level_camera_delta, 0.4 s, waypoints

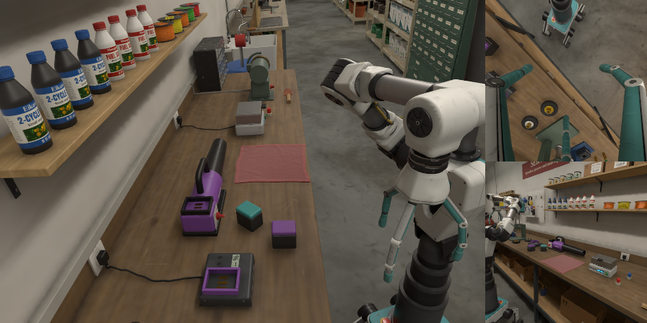R 276 538 479, 0 100 0, 26 0 -97, 155, tips 0 -84 200, 73 42 200, -73 42 200. Base. Camera 861, -5 53 85, 100 10 0

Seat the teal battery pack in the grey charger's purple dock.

R437540587500511500469t500518500i485491500m515491500 B500500500
